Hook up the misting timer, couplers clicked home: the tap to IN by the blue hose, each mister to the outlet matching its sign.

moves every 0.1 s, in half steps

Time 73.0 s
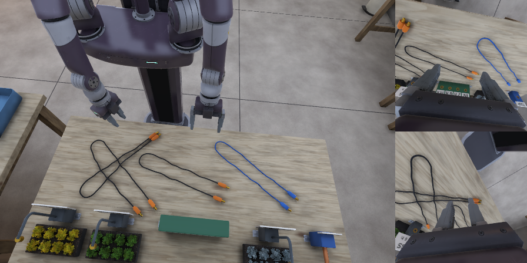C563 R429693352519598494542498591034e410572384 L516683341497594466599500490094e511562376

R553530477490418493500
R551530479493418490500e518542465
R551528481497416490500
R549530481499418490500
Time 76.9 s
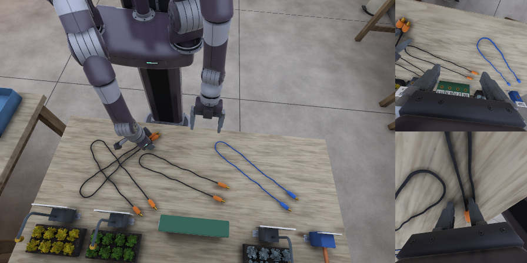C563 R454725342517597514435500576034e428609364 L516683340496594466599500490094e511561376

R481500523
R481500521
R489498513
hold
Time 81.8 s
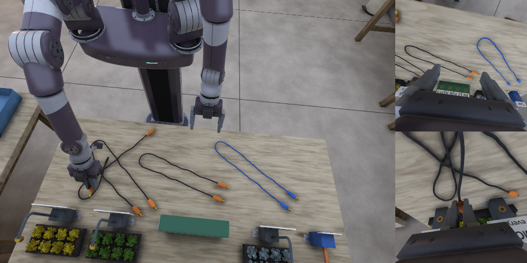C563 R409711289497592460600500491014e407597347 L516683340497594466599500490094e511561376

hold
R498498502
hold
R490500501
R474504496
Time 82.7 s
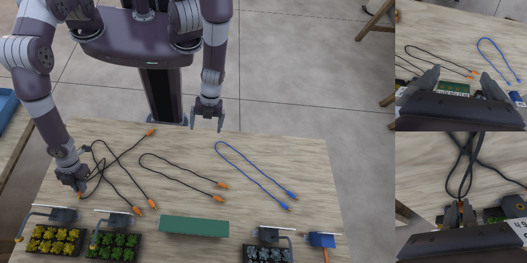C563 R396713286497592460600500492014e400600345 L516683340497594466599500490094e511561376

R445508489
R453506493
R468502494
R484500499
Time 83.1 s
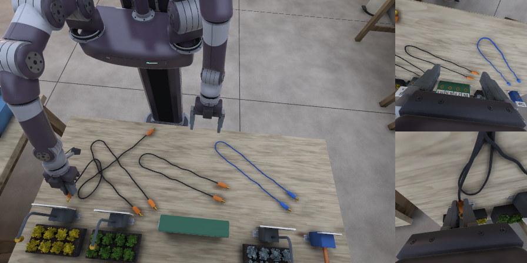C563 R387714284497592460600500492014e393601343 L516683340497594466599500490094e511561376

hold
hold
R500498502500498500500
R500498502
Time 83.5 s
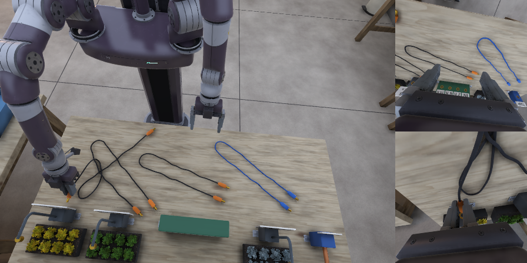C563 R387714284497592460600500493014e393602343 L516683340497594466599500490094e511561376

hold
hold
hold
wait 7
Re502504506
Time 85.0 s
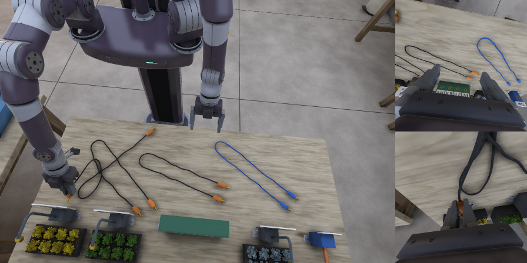C563 R387714284497592460600500492014e393602343 L516683340497594466599500490094e511561376

R491500485
R493502484e499532522
R495502488e501526518
R495500488e504532524 Le500500496
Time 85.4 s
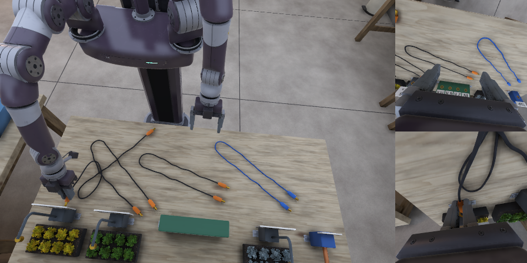C563 R387715280498591459600499492014e392604343 L516683340497594466599500490094e511561376

R493498488e505526512
R494496492e502512504 Le500500496
hold
hold
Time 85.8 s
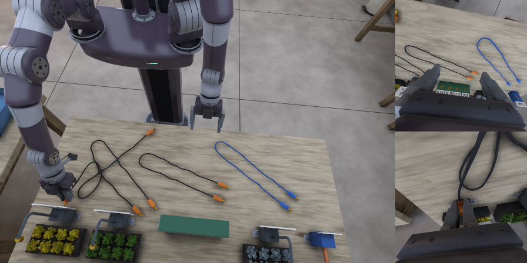C563 R386715279497592460600500492014e392607345 L516683340497594466599500490094e511561376

hold
R497498486
R496496474
R496496468
R496496464
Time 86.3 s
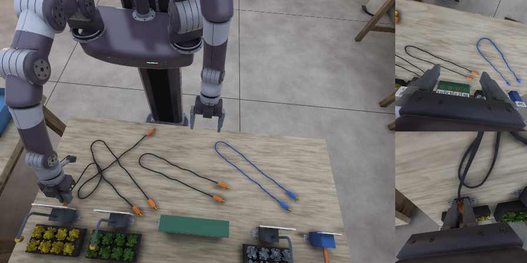C563 R386715277497592462600500492014e392609344 L516683341497594466599500490094e511561376

R496496464
hold
hold
hold
R496496470
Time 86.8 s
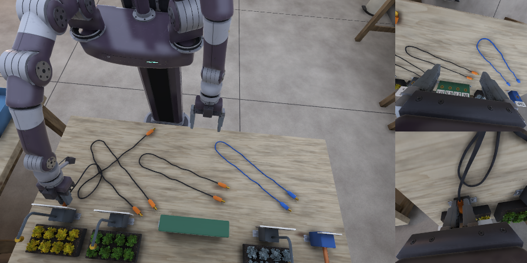C563 R386715276497593463600500492014e392611343 L516683341497594466599500490094e511561376

R496496468
hold
R496496470
R497498482
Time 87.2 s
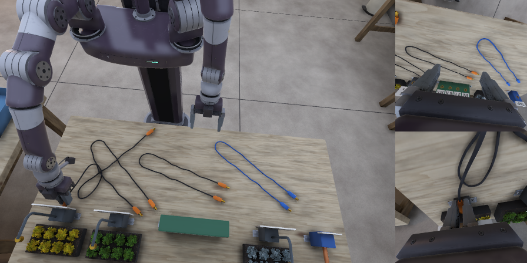C563 R386715276497593463600500492014e392611343 L516683341497594466599500490094e511561376

R500498496
R500498502
R500498506
hold
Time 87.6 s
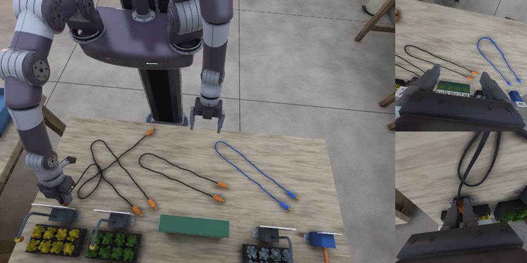C563 R386715276497592460600500492014e393609344 L516683340497594466599500490094e511561375

R500498502500500500520
hold
hold
hold
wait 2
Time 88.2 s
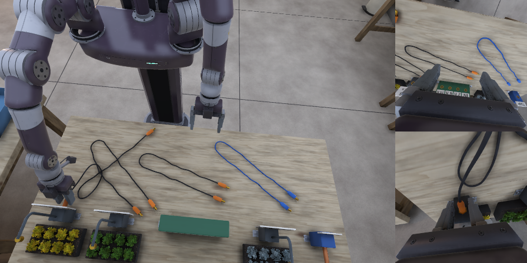C563 R386715276497592460600500492034e393609344 L516683340497594466599500490094e511561376

R501478512
R506458524500498500500
R523452541500480500500
R540460558500460500500
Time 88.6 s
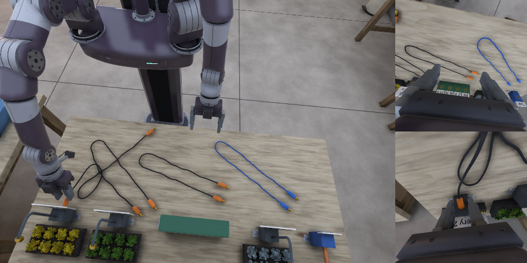C563 R388708280499592460600500497034e393600346 L516683340497594466599500490094e511561376

R556474569500442500500
R569488576500428500500
R577494581502420500500
R582496587502414500500e513498549
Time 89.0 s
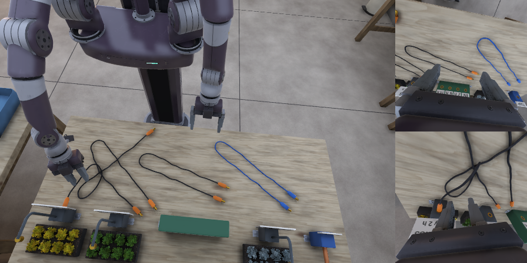C563 R401705295517592464590501544034e395599361 L516683340497594466599500490094e511561376

R584500589500412500500
R584502591500412500500
R582506593502412500500e521494515
R580508593502412500500e524492502 Le498502504
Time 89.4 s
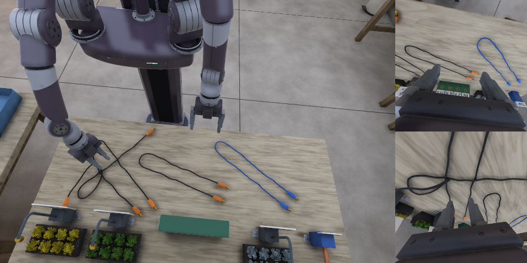C563 R418705314534592481546501589034e400597368 L516683340497594466599500490094e511561375

R580510593502412498500e530494496
R578512595502412498500
R576514595502412500500
R574516593500412500500
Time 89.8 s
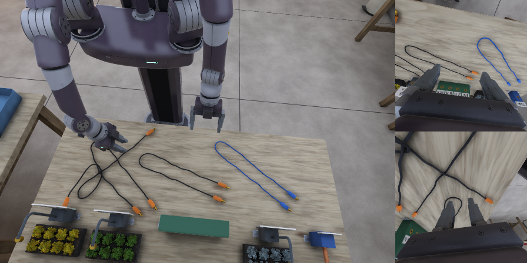C563 R435708333538592506484500599034e407597368 L516683340497594466599500490094e511561376

R566514586500418500500
R557514579502428500500
R544510563502442500500
R533508546500458498500
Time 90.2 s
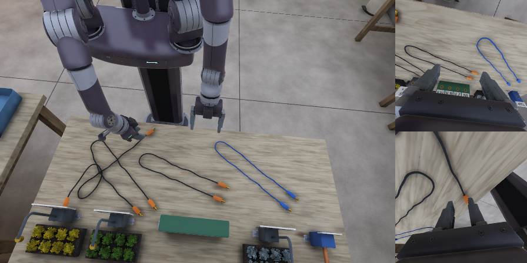C563 R447711349530592524437500578034e417599370 L516683340497594466599500490094e511561376

R518504529500476498500
hold
hold
hold
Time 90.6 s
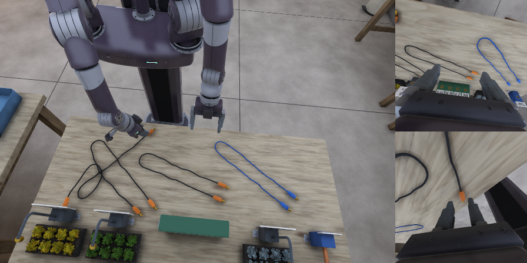C563 R449712352527592527429500571034e420600371 L516683340497594466599500490094e511561376

R503512508
R509528513
R511536515502500500500
R509536515
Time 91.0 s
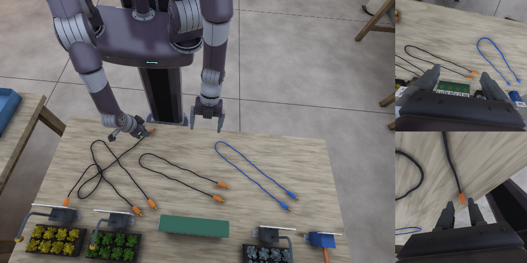C563 R451717354527592528429499571034e421604370 L516683340497594466599500490094e511561376

R505532512
R505528510
R505524508
R502522506
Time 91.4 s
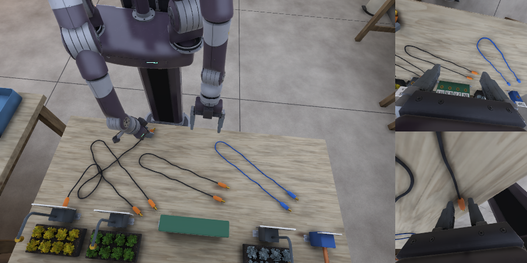C563 R452723356527592529429499571034e423609370 L516683340497594466599500490094e511561376

R500514504
hold
hold
R500500502500500498466
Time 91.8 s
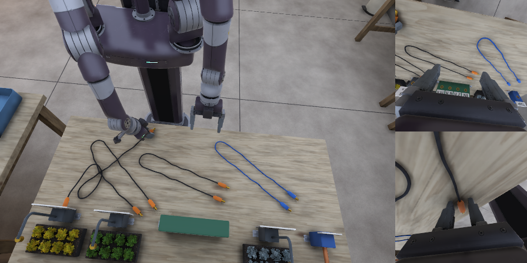C563 R452725356527592528429499571034e423611370 L516683340497594466599500490094e511561376

hold
hold
hold
hold
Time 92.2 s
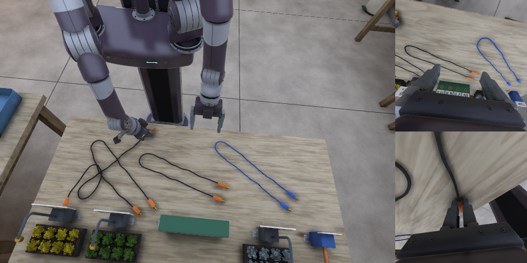C563 R452725356528592529429500571014e423611370 L516683340497594466599500490094e511561376

hold
hold
R500492502500512500500
R500482502502526502500
R500470498504540502500e494466500 Le500500502
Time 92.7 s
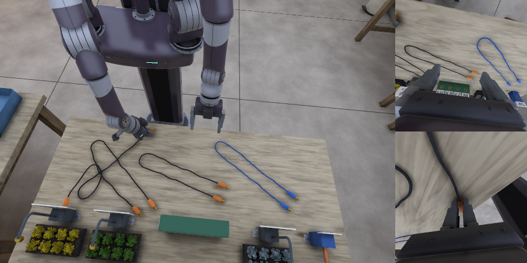C563 R453723356531592526439498579014e422609371 L516683340496594466599500490094e511561376

R502462496506550502500
R501458488508560503500
R499460482510566505500
R498462472510568507500
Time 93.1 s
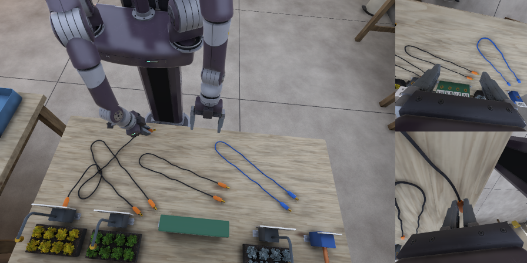C563 R453714352537592515480492598014e420600372 L516683340496594466599500490094e511561376

R498466464508570507500
R497470456507570510500
R497474452505568510500
R497480450501568510500
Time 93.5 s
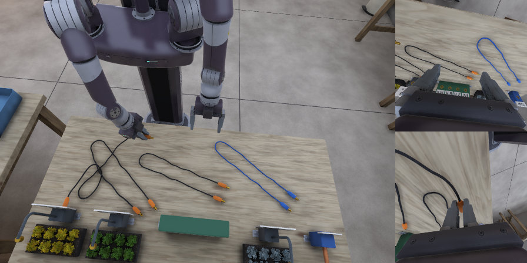C563 R453709343534594501532488594014e420593371 L516683340497594466599500490094e511561376

R495482448499570508500
R495486448495570508500
R495492448492570506500
R493496448490570507500
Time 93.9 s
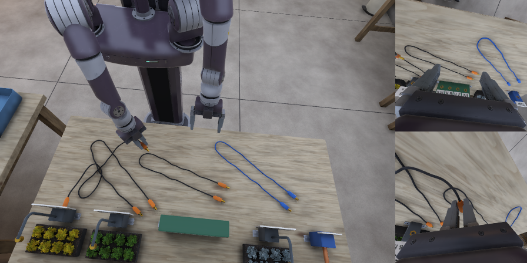C563 R452707331524595481575494566014e424589370 L516683340497594466599500490094e511561376

R491498448490570505500
R493500446488570503500
R493502448488568503500
R493504452490562501500
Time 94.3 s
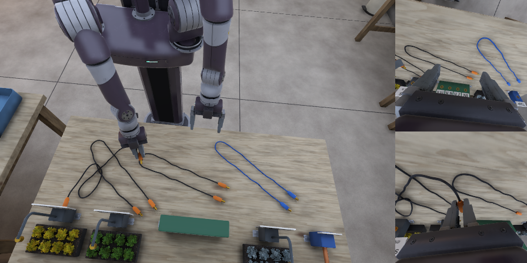C563 R450707319507594466598500521014e430590367 L516683340497594466599500490094e511561376

R493504460492554501500
R494504470494542500500
R495502480496530498500
R497500490496516498500
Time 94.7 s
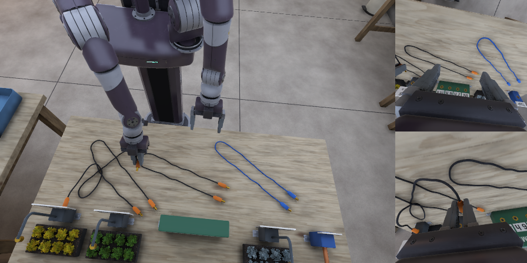C563 R449708313497592462600500492014e434592363 L516683340497594466599500490094e511561376

hold
hold
B500501500
B501506500
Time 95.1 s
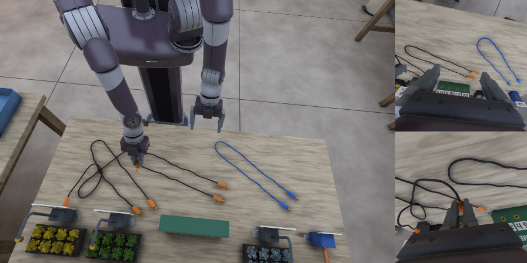C563 R449708313497592461600500492014e435593363 L516683340497594466599500490094e511561376

B504516500
B507527500
B509538500
B510547500
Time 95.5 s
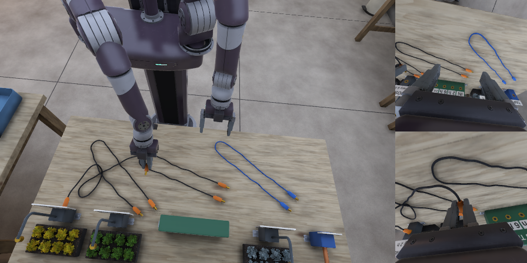C563 R461708309497592461600499492014e445593359 L528683336497594466599499490094e521561373

B512554500
B514559501
B515562501
B514563500
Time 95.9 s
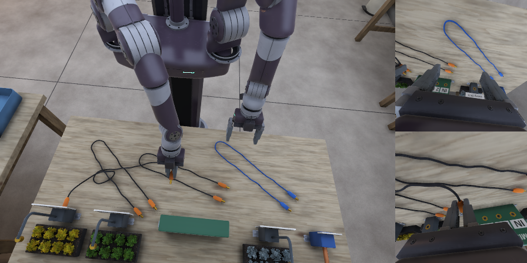C563 R487708300497592461600500492014e469593351 L554683328497594466599500490094e545561365

B514560500
B513557500
B512551500
B510543500
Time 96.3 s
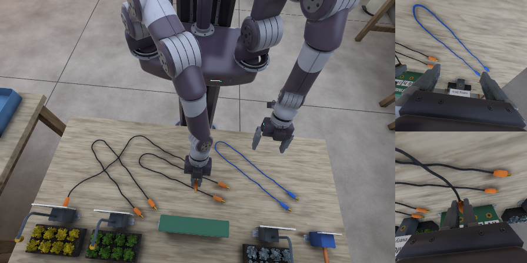C563 R510708293497592461600500492014e493593343 L577683320496594466599500490094e569561357

B508533500
B505522500
B502511500
hold
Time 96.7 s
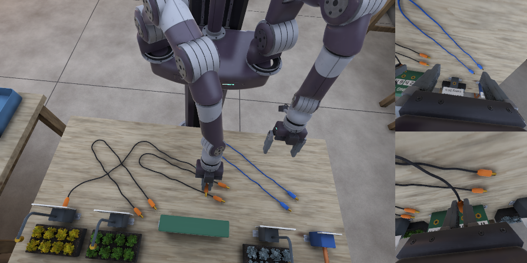C563 R518708290497592461600500492014e503593340 L585683317496594466599500490094e578561354

hold
hold
hold
hold
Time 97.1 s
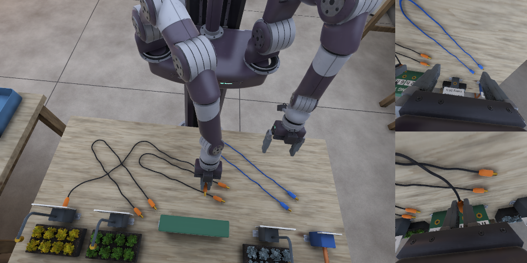C563 R517708290497592461600500492014e503593340 L584683318497594466599500490094e579561354

hold
hold
hold
hold
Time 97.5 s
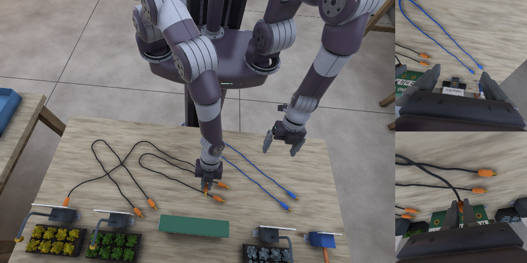C563 R517708290497592461600500492014e503593340 L584683318497594466599500490094e579561354

hold
R499496482
R498498462
R495510446
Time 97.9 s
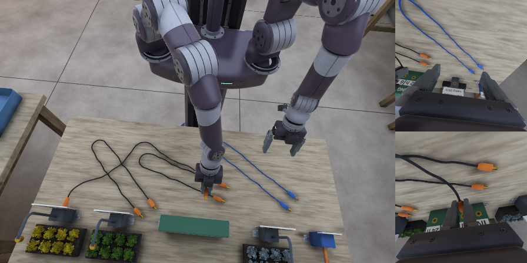C563 R517708285497592461600500492014e503593337 L585683318497594466599500490094e579561354

R492522440
R495526448
R496524464
R499514482
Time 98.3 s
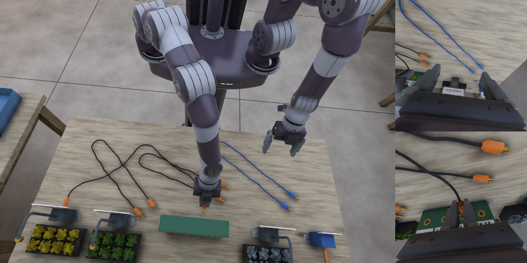C563 R516714275497592462600500492014e503600329 L585683317497594466599500490094e579561354

hold
hold
hold
R494498494
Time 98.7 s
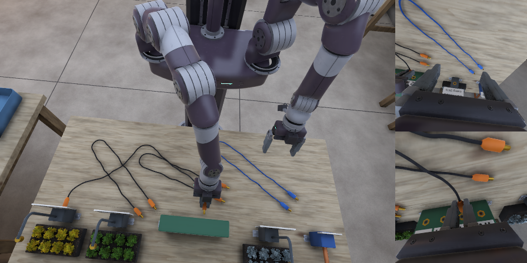C563 R517714275497592461600500492014e503601329 L585683318497594466599500490094e579561354

R489496485
R487496481498502500500
R489498485
R495498488
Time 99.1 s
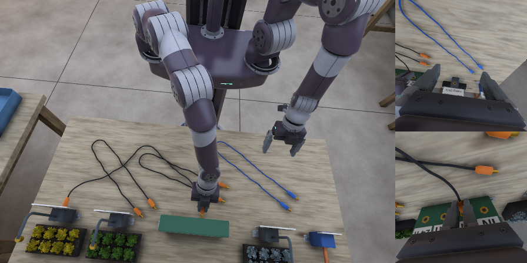C563 R515714271497592460600500491014e501601327 L584683318497594466599500490094e579561354

R497500490
R497500490
R497498488
R498496492
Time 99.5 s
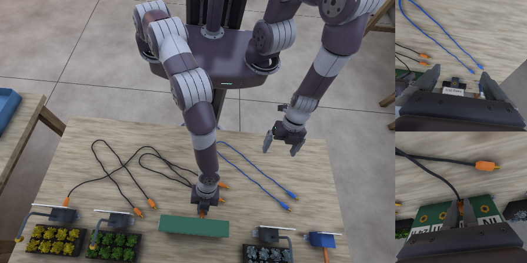C563 R514715269497592461600500491014e501603325 L585683318497594466599500490094e579561354

R498496496
hold
hold
R497496486
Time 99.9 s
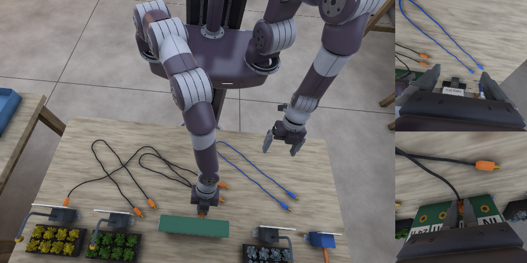C563 R514715268497592461600500492014e501603325 L585683318497594466599500490094e579561354

R496496474
R494496466
R494496464
R496496466
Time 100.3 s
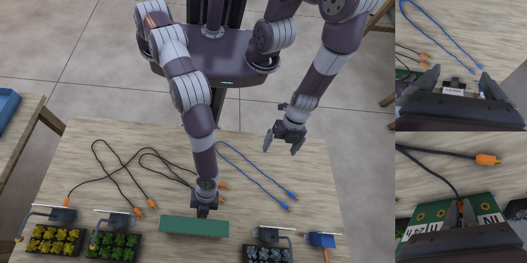C563 R514715266497593462600500492014e500604323 L585683319497594466599500490094e579561354

hold
hold
R496496468
hold
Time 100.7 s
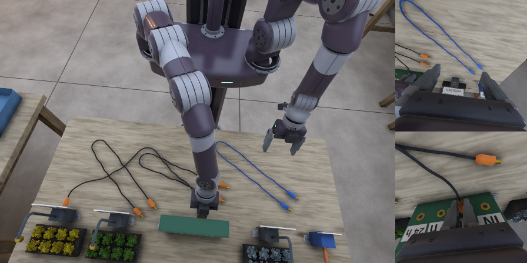C563 R514715266497593463600500492014e500605323 L585683319497594466599500490094e579561354

R496494466
R496496468
R497496482
R498496496
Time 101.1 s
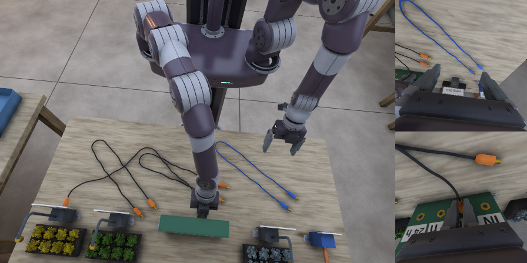C563 R514715266497592462600500492014e500604323 L585683318497594466599500490094e579561354

R498496504
R499496508
hold
R498496504498500502520
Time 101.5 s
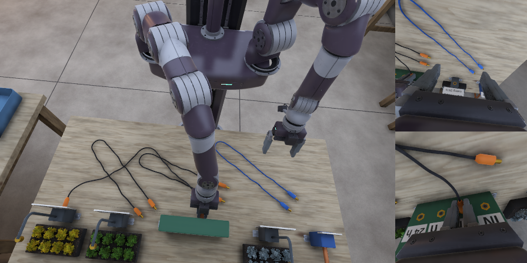C563 R514715266497592461600500492020e501603324 L584683317497594466599500490094e579561354

hold
R498496502
hold
hold
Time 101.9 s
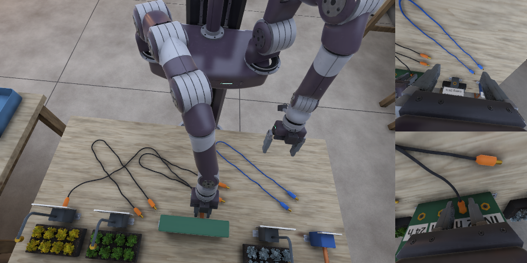C563 R514715266496592460600501492034e501603324 L585683318497594466599500490094e579561354

hold
hold
hold
hold
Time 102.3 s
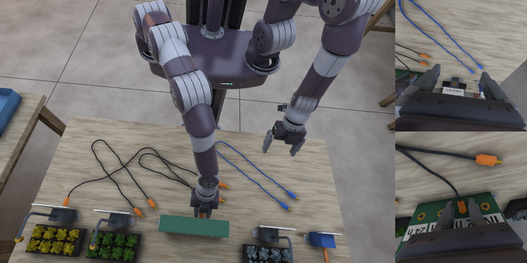C563 R514715266496592460600501492034e501603324 L585683318497594466599500490094e579561354

hold
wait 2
R499478512 L482508497504488500500
R495458522 L463518490510476501500
R478450539500502500500 L443528486516464501500
